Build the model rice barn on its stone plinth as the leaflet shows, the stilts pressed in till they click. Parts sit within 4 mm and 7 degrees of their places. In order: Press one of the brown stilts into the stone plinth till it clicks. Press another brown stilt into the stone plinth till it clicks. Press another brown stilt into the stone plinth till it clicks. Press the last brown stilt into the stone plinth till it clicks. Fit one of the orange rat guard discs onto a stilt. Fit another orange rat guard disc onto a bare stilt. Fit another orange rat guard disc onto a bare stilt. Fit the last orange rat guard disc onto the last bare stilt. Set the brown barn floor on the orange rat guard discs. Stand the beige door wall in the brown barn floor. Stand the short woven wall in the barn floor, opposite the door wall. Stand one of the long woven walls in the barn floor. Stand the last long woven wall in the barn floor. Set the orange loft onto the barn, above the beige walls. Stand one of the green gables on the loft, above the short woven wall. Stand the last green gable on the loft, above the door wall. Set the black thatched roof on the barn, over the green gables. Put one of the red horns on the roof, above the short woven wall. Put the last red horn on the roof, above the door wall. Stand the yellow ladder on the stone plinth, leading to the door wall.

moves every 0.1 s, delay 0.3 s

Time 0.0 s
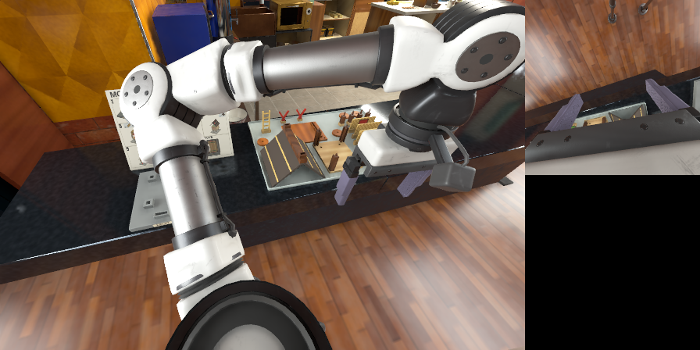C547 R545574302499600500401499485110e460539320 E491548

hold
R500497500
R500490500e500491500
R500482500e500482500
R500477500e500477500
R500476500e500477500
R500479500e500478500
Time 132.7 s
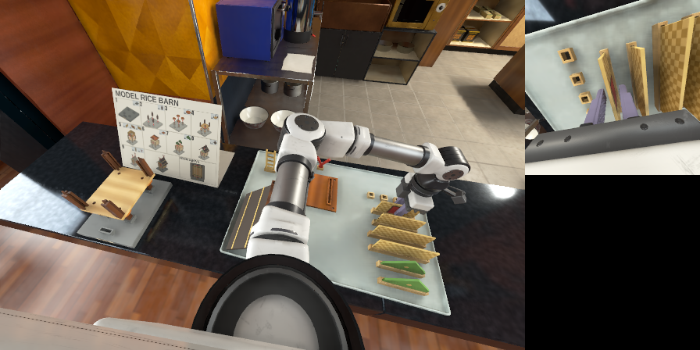C552 R607651329500600500475500403024e518578335 E508552

hold
hold
hold
hold
hold
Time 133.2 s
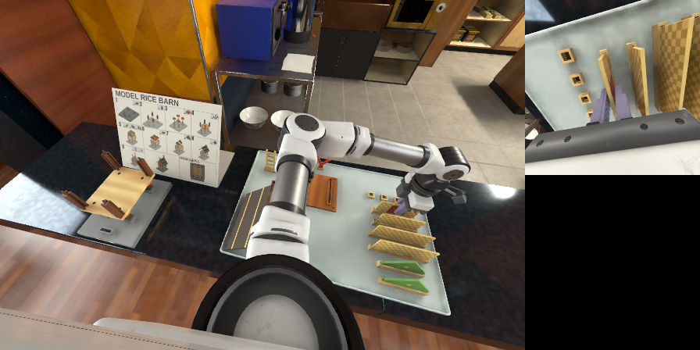C552 R607651329500600500475500403005e518578335 E508552

hold
R500491500
R499482500e498495502
R495472500
R489467500
R478463499
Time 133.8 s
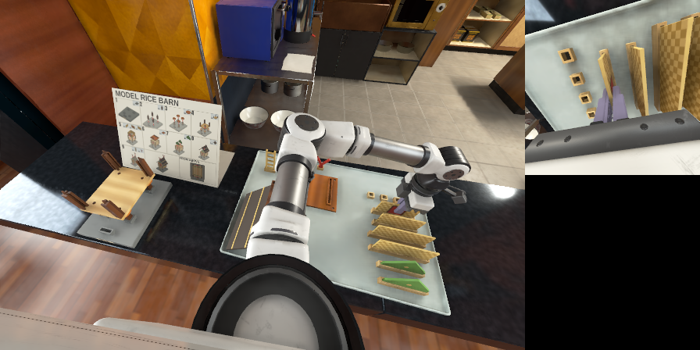C552 R607648329500600500475500403004e518577335 E508552

R466464498
R458467499
R453471499499499501500
R451474498
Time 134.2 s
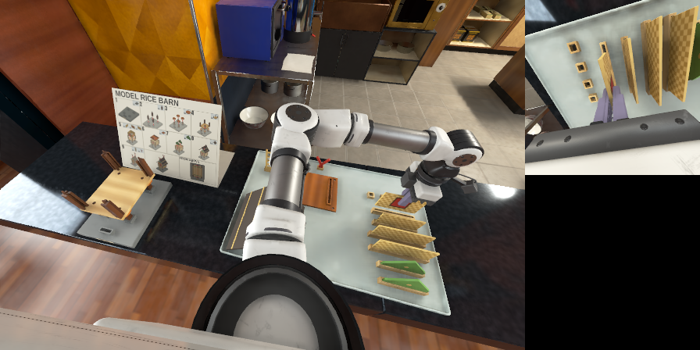C552 R600634329501600500475500403004e508569337 E508552

R449477499
R448479499
R447480499
R447480498e449497485
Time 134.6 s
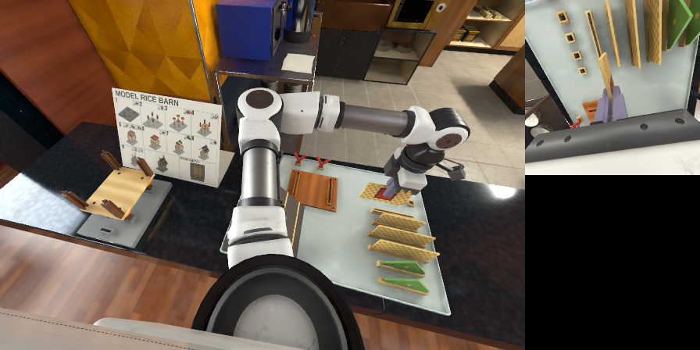C552 R580622328500600500475500403004e488562335 E508552

R447481498e448498481
R446485499
R445489499
R444493499
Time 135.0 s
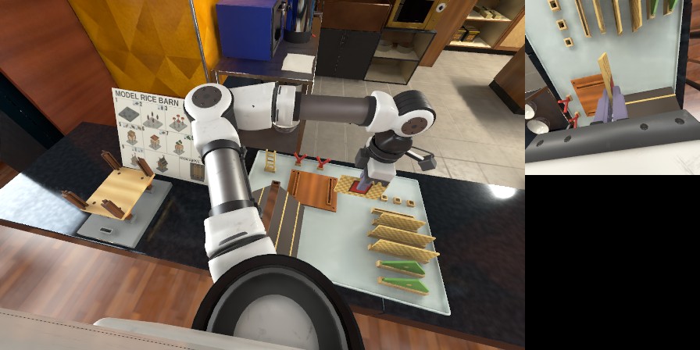C552 R558613327500600500475500403004e465560329 E508552

R444495499499499500500
R444496498
R444495498
R444495499e457495449
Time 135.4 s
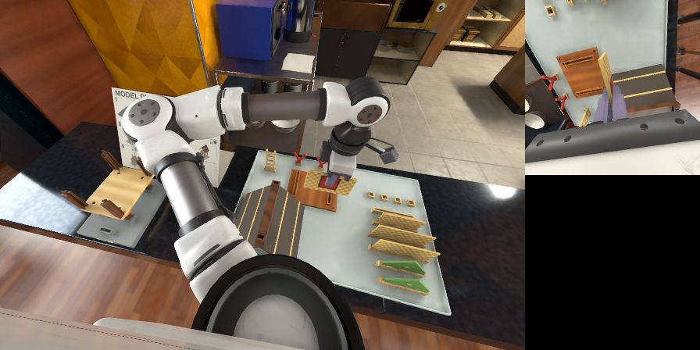C552 R534609326500600500475500403004e442561315 E508552

R444495499e462492446
R443495499e467499446
R444496498e471495442
R444496498e477495443
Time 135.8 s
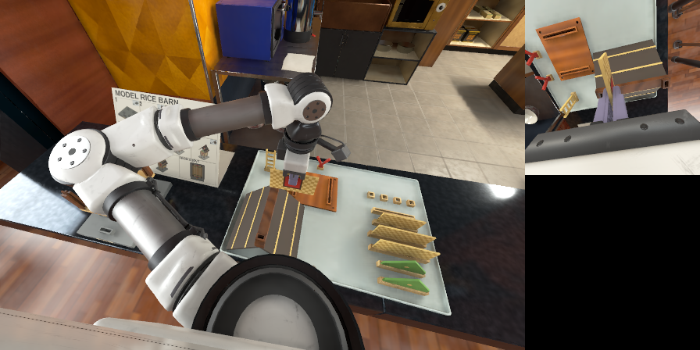C552 R510607326501600499476500403004e424561294 E508552

R444495498500499501500e481501446
R444495499e487494447
R444496499e491494450
R444495498e495492453
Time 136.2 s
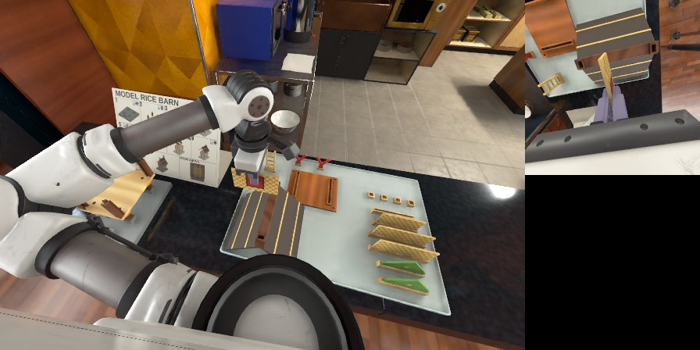C552 R486605325501600499476500403004e414561270 E508552

R444495498e499489457
R444495499e499496463
R444496498e499505471
R444496498e502496473
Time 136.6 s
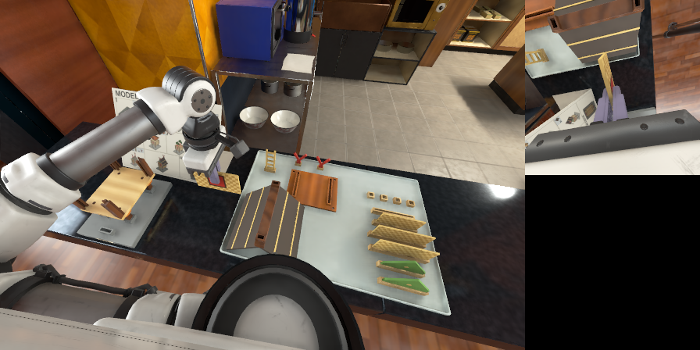C552 R462603324501600499477500403004e411558249 E508552

R444496498e505486477
R444495498501499501500
R445495499
R445496499
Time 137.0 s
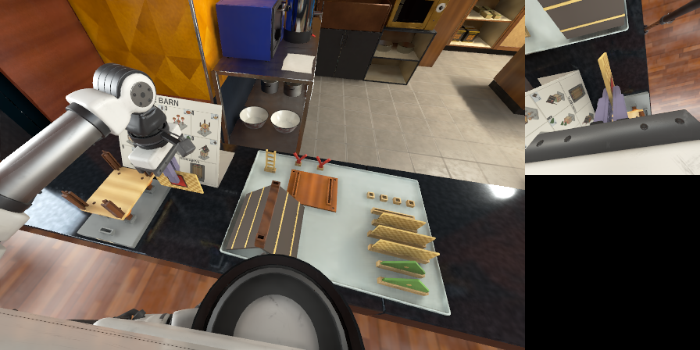C552 R439601323501600499477499403004e412556237 E508552

R444497498
R444497498e500499500
R445498498e503486502
R445498499e502487507
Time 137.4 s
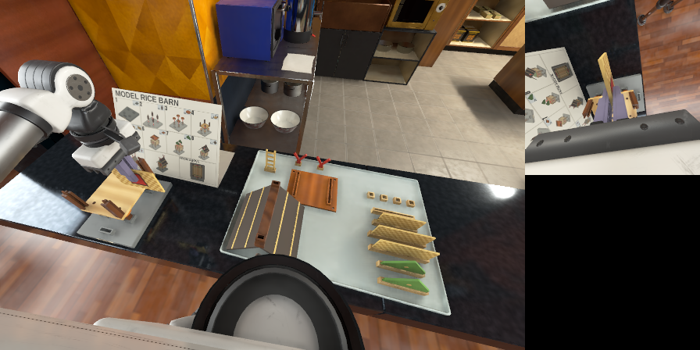C552 R415599322501600500478500403004e412557234 E508552

R446499498
R453503499
R463508500
R477514501
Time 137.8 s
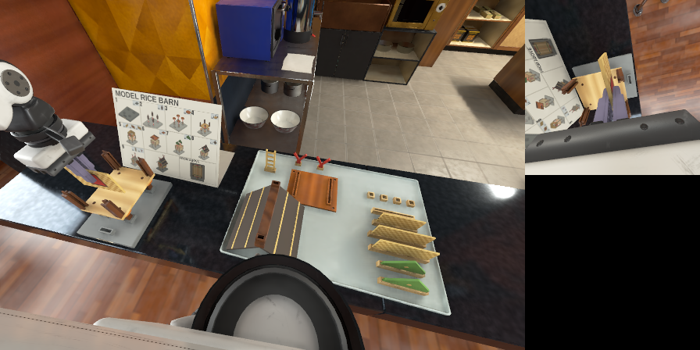C552 R391598321501600500478501403004e413554236 E508552

R489518501
R497512501
R500504501
hold
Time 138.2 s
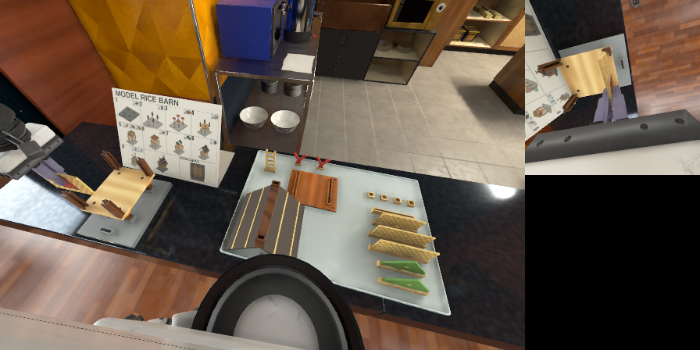C552 R377602320501600500478501403004e412558239 E508552

hold
R501505501499500499500
R501510501
R500513501
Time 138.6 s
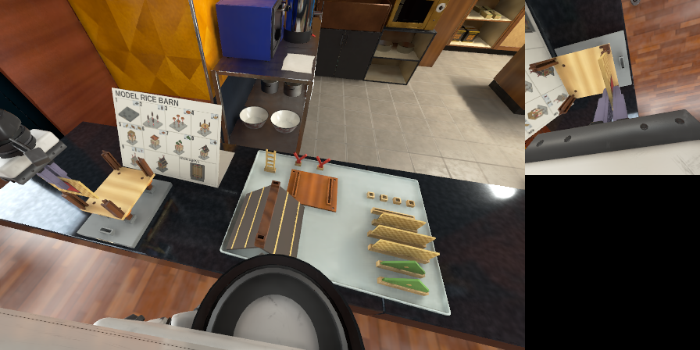C552 R376605321500600501478501403004e412558239 E508552

R500514500
R500516500
R500520500
R500525500
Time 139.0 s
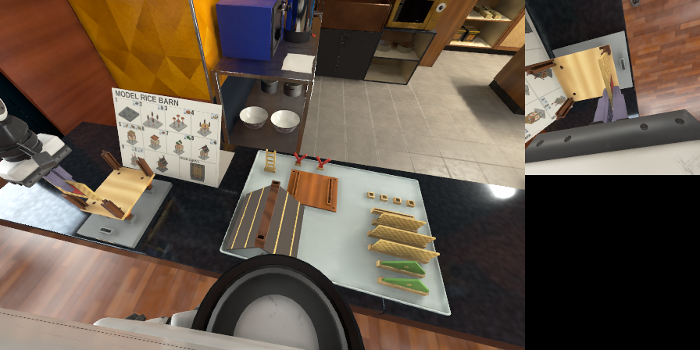C552 R377610321501600500478500403004e411561239 E508552

R500528500
R500527500
R500525500
R500520500
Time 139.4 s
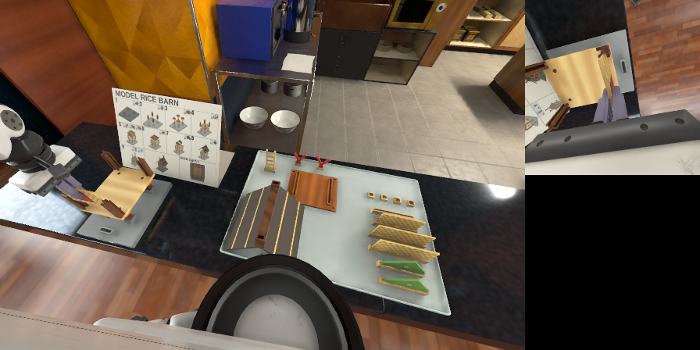C552 R377620321501600500478500402004e410566239 E508552

R499514499
R499507499
R500502500
hold
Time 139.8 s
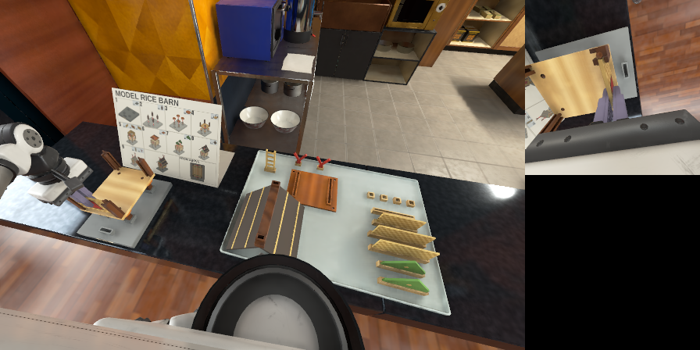C552 R377628321501600500478500402004e410570238 E508552

hold
R500501500500500500520
hold
hold
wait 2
